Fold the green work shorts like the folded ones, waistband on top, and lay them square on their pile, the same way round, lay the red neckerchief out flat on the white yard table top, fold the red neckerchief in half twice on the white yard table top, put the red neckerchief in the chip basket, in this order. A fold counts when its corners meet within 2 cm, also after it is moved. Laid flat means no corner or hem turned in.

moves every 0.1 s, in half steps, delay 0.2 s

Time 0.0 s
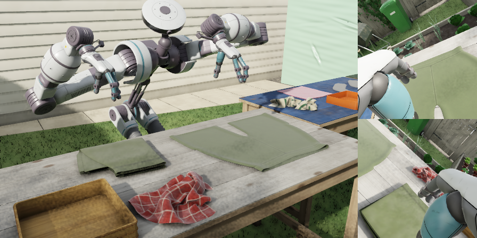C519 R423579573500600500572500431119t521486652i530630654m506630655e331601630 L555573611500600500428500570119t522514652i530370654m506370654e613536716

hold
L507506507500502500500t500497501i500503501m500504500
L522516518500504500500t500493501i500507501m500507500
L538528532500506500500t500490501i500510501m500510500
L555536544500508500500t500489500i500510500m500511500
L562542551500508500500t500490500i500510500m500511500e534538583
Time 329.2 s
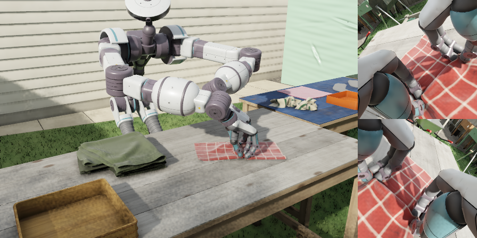C519 R561638544501600500597499523000t522551650i530570653m506570652e436569583 L561638576499600500406499535000t523449650i529430652m506429652e597566683

Rt500502500i500495499m500499500 Lt500492498i500508498m501502500
Rt500500501i500497499 Lt500497499i500506498
Rt500499501i500498500m500500501 Lt499499500i500504499m500501500
Rt500497501i500499500 Lt499501501i500503500m500500501
Lt499503501i500501500
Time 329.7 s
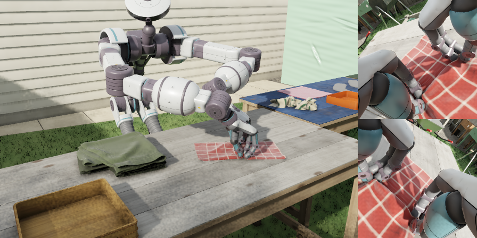C519 R561638544501600500597499523000t522549652i530569653m505569653e436569583 L561638576500600500406500535000t523449651i530430653m506431653e597566683

Rt500497501 Lt499504501m500499501
Ri500500501 Lt499503501
Rt499498501m500501501 Lt499503501
Ri500501501 Li500499501
hold
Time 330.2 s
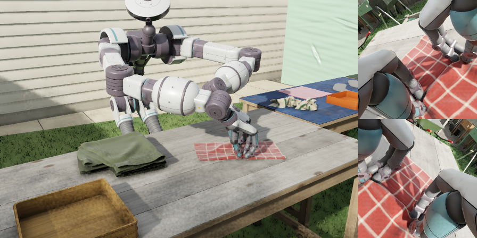C519 R561637544501600500597499523002t522546653i530569654m506569654e437569583 L561638576500600500406500535002t522453652i530430653m506431654e597566683

Ri499500500m500499500 Lt499502501
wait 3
Ri501500500
hold
R498510496
R495510497t500497500i500504500m500504500 L499510502t500504500i500496500m500497500
R493510495t500493500i500509500m500509500 L496510502t500508501i500492501m500492501
R491510496t500490500i500511500m500512500 L493510503t500510501i500490501m500489501
R491510496t500490500i500510500 L493508503t500510501i500490501m500490501
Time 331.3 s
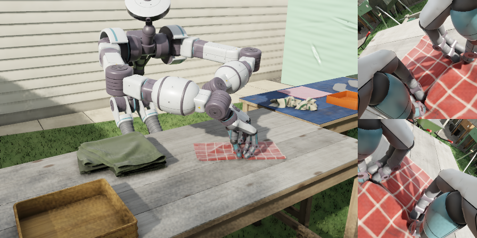C519 R561637544501600500597499523004t521545653i530570654m505569654e436569582 L561638576499600500406499535005t522455653i530430654m506430654e597566683

R493510495t500491501i500508501m500506501 L495510504t500508500i499491500m500492500
R495510497t500493501i499506502m500504501 L495510504t500507500i499493500
R495510497i499505502 L495510504t500506500m500496500
R492510497 L495510504t500505500i500496501
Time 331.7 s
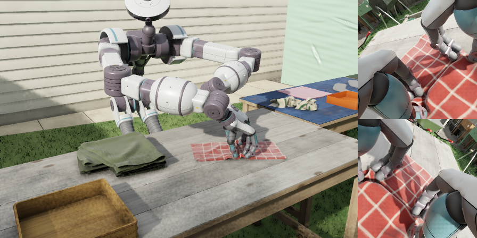C519 R559638543501600500597499523023t521536653i530580654m506580654e435569582 L559638577500600500406499535022t522463653i530420654m506419654e597567683

Rt500499500m501501500 L496510502t500499500
R496512495t500502500m500499500 Lt501490498i500504499m500503499
Rt500503500i500501500 Lt502480495i500511497m500506498
Lt503473492i500518495m500509497
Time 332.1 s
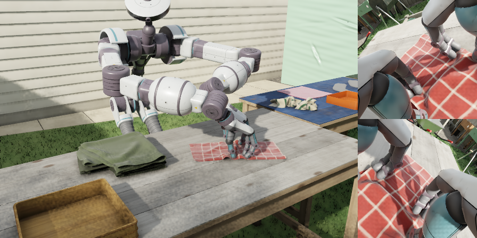C519 R558637543501600500597499523031t521532653i529583655m506583655e433569582 L558638577500600500406500535031t521468653i530416654m506415654e597567683

R500512497 Lt502481494i500514496
Ri501500500 Lt500492498i500507499m500504500
Ri500499500 L500504500t499500501i500502500m500501501
Rt500502500 Lt499504502i500500501m500499502
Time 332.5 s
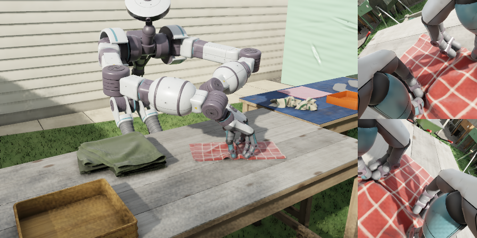C519 R558637543501600500597499523029t521534654i530584655m506582655e433569582 L558639577500600500406500535000t524446648i530427651m506423651e596567683

Ri500498500 Lt499506503i500498501
Rt500502499 Lt499507503
Ri500497499 Lt499507502i500497501m500499501
Lt500505502i500497502
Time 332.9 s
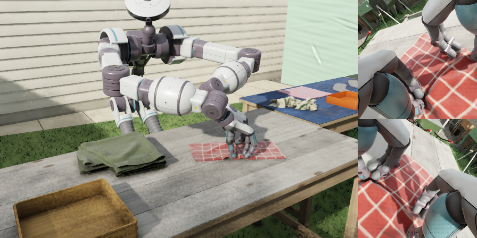C519 R558637543501600500597499523028t521534654i530583655m505582655e433569582 L558638578500600500406500535004t522450650i530427652m506424653e596567683

Rt500499500i500497499 Lt500505502i500497502
Ri500498500 Lt500505502
Lt500503501
Rt500500501i500499500m500499500
Rt500504499i500498499m500497499 L503506500
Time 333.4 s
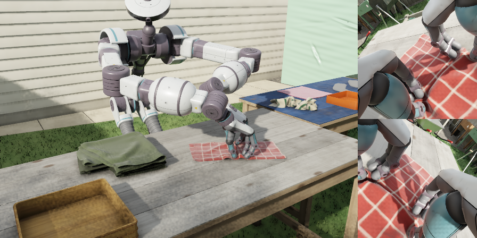C519 R558637543502600500597499523025t522535653i530581654m506581655e433569582 L558638578499600500406499535009t522454652i530426654m506423654e596567683

Rt500507499i500496499 L503502500t500503501
Rt500505499i500497500 L501498498
Rt500502500i500499500 L500496500
Rt500499500 L500492500
L501488498t500505500i500499500m500499501
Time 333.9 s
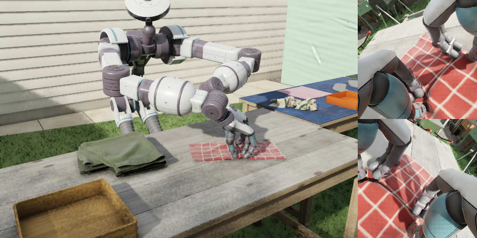C519 R558638543501600500597499523018t522540652i530579654m506579654e433569582 L558638578499600501406499535012t522457653i530424654m506423654e597567683

Rt500498501i500501501 L502484494t500508500i500495500m500496501
Rt500497501m500500501 L501482488e497484493
Ri500502501 L500486483m500497500
Rt500498500i500501500 L501496481t500502500
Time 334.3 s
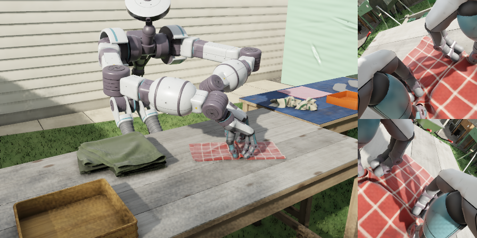C519 R558638543501600500597499523019t522540652i530579654m506579654e433569582 L558635577499600500406499535020t522462653i530421654m506421655e597566683

Rm500499500 L499510487500500500500m500499500
L500518493
Ri500501501 L500516497
hold
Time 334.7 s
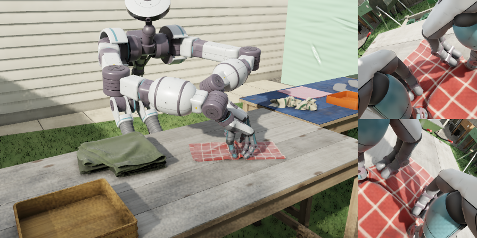C519 R558637543501600500597499523020t522538653i530579654m506578654e433569582 L558634574499600501406499535025t521465653i530419655m506419655e595564681

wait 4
L501502498
hold
hold
L501502498
L501504498
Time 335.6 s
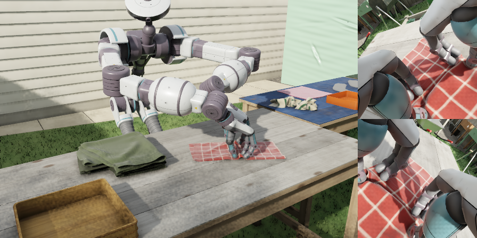C519 R558637543501600500597499523020t522538653i530578654m506578654e433569582 L558636574499600500406499535026t521465653i530419655m506419655e595566681

L501508498
L501510498
L501510498
L501508498
L501508498
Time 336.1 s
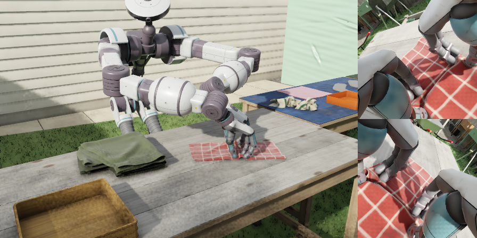C519 R558637543501600500597499523020t522538653i530578654m506578654e433569582 L558637574499600500406499535026t521465653i530419655m506419655e595566681

L501508498
L500510500
L500512500
hold
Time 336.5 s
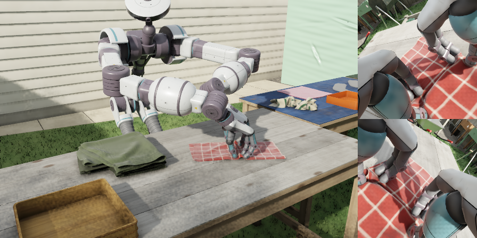C519 R558637543501600500597499523020t522538653i530578654m506578654e433569582 L558638574500600500406500535025t521465653i530419654m506419655e595567681

L500510500
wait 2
L500506500500500497500
L500508500499500494500
hold
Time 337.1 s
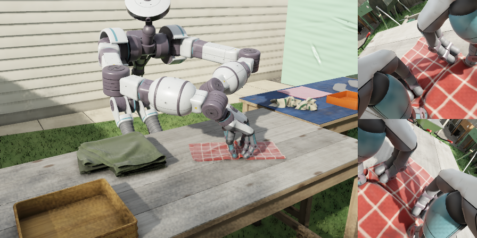C519 R558637543501600500597499523020t522538653i530578654m506578654e433569582 L558638574500600500406500535025t521465653i530419654m506419654e595567681

hold
Lt500501501
hold
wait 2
Lt500502500
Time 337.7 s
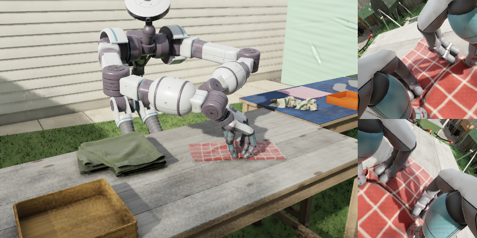C519 R558637543501600500597499523020t522538653i530579654m506578654e433569582 L558638574502600499406502535025t521465653i530419654m506419655e595567680

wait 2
R503510500t500498500i500503500m500502500 L504510498t500505500i500497500m500497500
R507510500t500492501i500508501m500508501 L508510496t500510500i500494500m500493500
R510510500t500486501i500514501m500515501 L511508495t500514500i500491500m500490500
R510510500t500485501i500516501m500516500 L510508497t501518500i500489500m500489500
R509510501t500487500i500515500m500514500 L508508499t501517500m500492500
R509510501t500490500i500512500m500510500 L507508497t500514500i500495500
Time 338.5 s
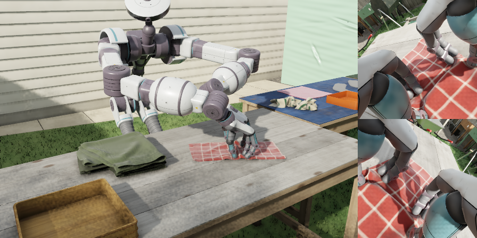C519 R559637543501600500597499523031t522532653i530583654m506584655e434569582 L559638574502600499406502535037t521471653i530413654m506413655e595567680

R509510501t500491500i500510500m500506500 L507508497t500510500
R509510501 L507508497
R508510503t500493500 L507508497t500504500m500498500
R506510502 Lt500501501i500501500m500499500
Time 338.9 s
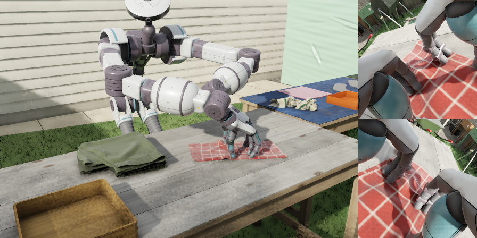C519 R560637543501600500597499523053t522522653i530595654m506596654e436569582 L560638573502600499406502535058t522484653i530405655m506406654e595567681

Rt500499500i500504501 L504508498t500491501i500504500m500502500
Rt500507499i500498500m500500501 Lt501482499i500508499m500506499
Rt501514499i500493500m500497500 L503508500t501475497i499513498m500508499
R503510500t501517498i500490499m500495500 Lt500498500i500496500m500498500
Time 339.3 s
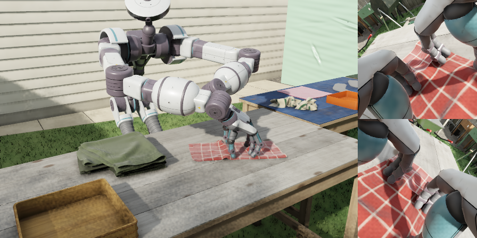C519 R561637543501600500597499523057t521519653i530596654m506597654e437569583 L561638573502600499406502535059t522486653i530406655m506405654e595567681

Lt499507501
Rt500504500m500496500 Lt499514502m500494501
Rt500499501i500498500m500497500 Lt499512501
Rt499497501 Lt499510501
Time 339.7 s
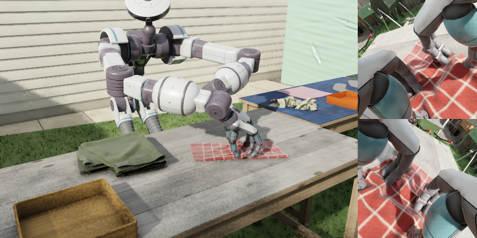C519 R562638544502600500597498523035t522535651i530589654m506593654e437569583 L562638573502600499406502534043t522472652i530408654m506407654e595567681

Rt499497501i500500501
Rt499497501m500499501 Lt500506500
Rt500497501
Lt501503500
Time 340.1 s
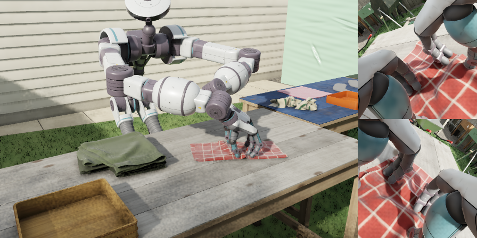C519 R562638544502600500597499523034t522534652i530588654m506590654e437569583 L562638573502600499406502534055t521481653i530405654m506405655e595567681

Rm500499500
Rm500499500 Lt501501500
Rt500498500
Lt501500501
L501508498500500500500t501499501
hold
Lt501499500
Lt502498500
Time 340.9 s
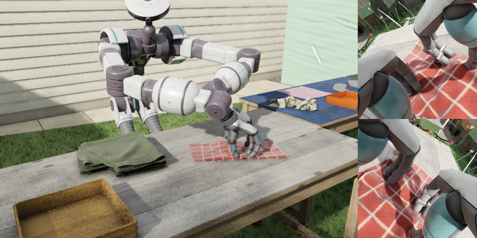C519 R562637544502600500597499523037t521531653i529588654m506589654e437569583 L561638573502600499406502535056t521482654i530405654m506405655e595567681

hold
Lt502497500
hold
Lt502496500
Lt502499500i500497500m500497500
L498508499t502503500i500494500m500494500
L496508499
L494508501t502505500
L494508501
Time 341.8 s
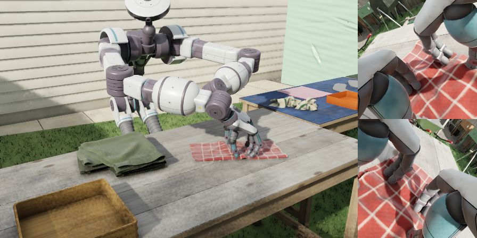C519 R562637544502600500597499523037t521531653i529588654m506589654e437569583 L561638573501600499406501535060t521481653i530401654m506401655e595567681

L496508502t501505499
L497508500t500505499
L497508500t500505500
hold
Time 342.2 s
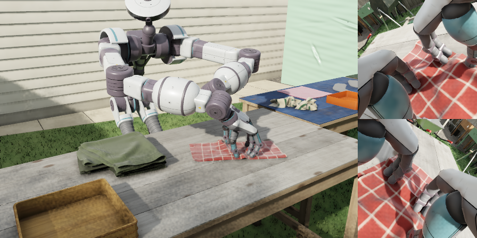C519 R562637544502600500597498523037t521531653i529588654m506589654e437569583 L560638573501600499406502535064t523484653i530399654m506399655e595567681

hold
Lt499504500m500499500
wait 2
L500506500502500501500
Lt499504501
L501506498502500501500
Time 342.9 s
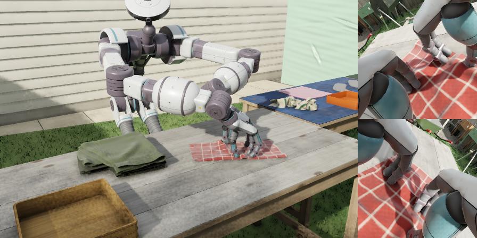C519 R562637544502600500597498523037t521531653i529588654m506589654e437569583 L560638573501600499406502534065t522485653i530399654m506399654e595567681

Lt499503501
L500506500m500498500
Lt499503500
Lm499498501
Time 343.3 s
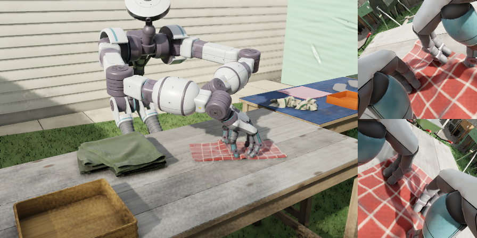C519 R562637544502600500597498523037t521531653i529588654m506589654e437569583 L560638573500600500406500534066t522486654i530399654m506399654e595567681

Lt499502500
Li500501500
Lt500496499i500503500m500501500
Lt501492499i500506500m500502499
L500506500m500503499
L497506500i500504500m500503500
L492506501t500498500m500503500
L489506502
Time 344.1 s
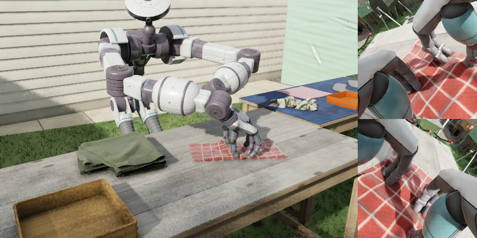C519 R562637544502600500597498523037t521530653i530588654m506589654e437569583 L560638573501600500406501535058t522481653i530404654m505400654e595567681

L489506502i500502500m500502500
L492506501t500501500
L492506501
L492506501m500501500
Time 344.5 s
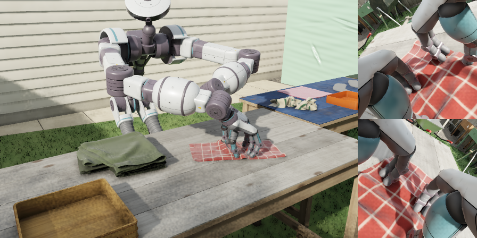C519 R562637544502600500597498523037t521530653i530588654m506589654e437569583 L558638574501600500406501534054t522478653i530405654m506403654e595568680

L489506502
L489506502e498496496
hold
hold
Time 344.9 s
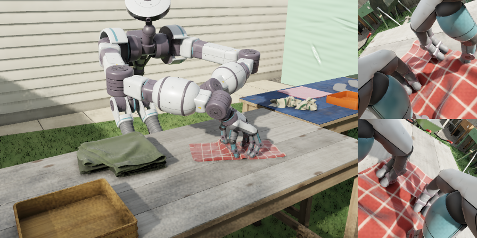C519 R562637544502600500597498523037t521530653i530588654m506589654e437569583 L557638574501600500406501534053t522478653i530405654m506404654e594568680

hold
hold
R500498497 L498494499
R501486498 L498482499
R503468500500496503500 L502464501502498501500
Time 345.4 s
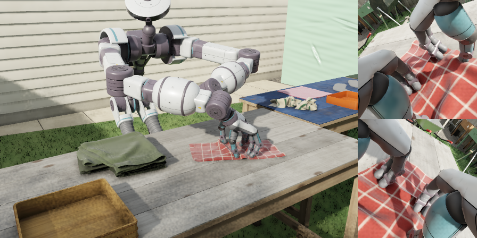C519 R562637544502600500597499523037t521530653i530588654m506589654e437569583 L556638574501600500406501534053t522478653i530405654m506404654e594567680

R507456505502492501500t500494500i500504500m500502500 L508456506500494500500t499504500i500495500m500497500
R517460514500490500500t500491500i500507500m500506500 L520458514500490500500t499506500i500492500m500494500e510478510
R515480513499492502500t500491500i500507500 L518478513i500493500e509484509
L511494505502496501500
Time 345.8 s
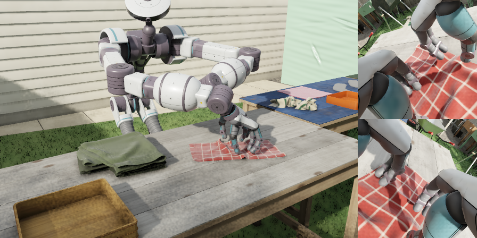C519 R562631544501600501596499526041t521528653i530589654m506590654e438567583 L556631575501600500405501532057t522481653i530404654m506403654e595565680

R503500500
hold
R500500500
hold
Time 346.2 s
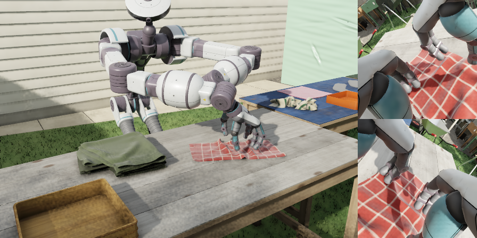C519 R564630545500600500596500529054t521521653i530595654m506595654e440566583 L559629576500600500404500529065t521485653i530399654m506399654e596563681

hold
R500500500 B502500500
B513500500
B528500500
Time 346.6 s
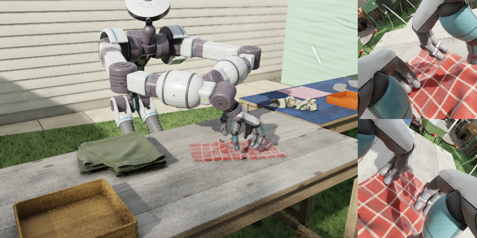C519 R564629545500600500596500529054t521521653i530595654m506595654e440566583 L559629576500600500404500529065t521485653i530399654m506398654e596563681

B539500500
B540500499
B530500499
hold
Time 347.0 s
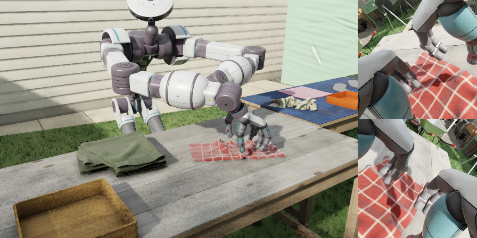C519 R570629536500600500596500529054t521521653i530595654m506595654e444566575 L564629567500600500404500529065t521485653i530399654m506398654e600563673

hold
hold
hold
hold
